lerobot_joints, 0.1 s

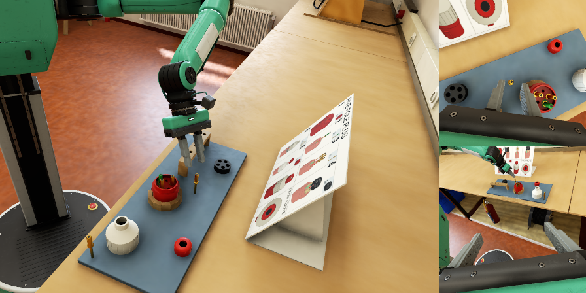R joints 17 71 16 140 -60 70 -12, 371 -232 366, 27 80 -54, 94 -34 -4, 110. L joints 108 66 -123 115 -119 56 67, 607 375 122, 50 5 -86, 11 -99 1, 29. Torso joints 771. Camera 1153 49 652, -65 47 -60, 50 86 13
{"right_j1.pos": 17.5, "right_j2.pos": 71.0, "right_j3.pos": 16.4, "right_j4.pos": 139.8, "right_j5.pos": -60.0, "right_j6.pos": 70.0, "right_j7.pos": -11.8, "right_grip.pos": 100, "left_j1.pos": 108.0, "left_j2.pos": 65.8, "left_j3.pos": -122.7, "left_j4.pos": 114.8, "left_j5.pos": -119.0, "left_j6.pos": 56.2, "left_j7.pos": 66.5, "left_grip.pos": 26, "t1.pos": 770.9}

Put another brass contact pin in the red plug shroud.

{"right_j1.pos": 17.5, "right_j2.pos": 71.0, "right_j3.pos": 16.3, "right_j4.pos": 139.8, "right_j5.pos": -60.0, "right_j6.pos": 70.0, "right_j7.pos": -11.8, "right_grip.pos": 100, "left_j1.pos": 108.0, "left_j2.pos": 65.7, "left_j3.pos": -122.7, "left_j4.pos": 114.7, "left_j5.pos": -118.9, "left_j6.pos": 56.9, "left_j7.pos": 66.9, "left_grip.pos": 26, "t1.pos": 770.9}
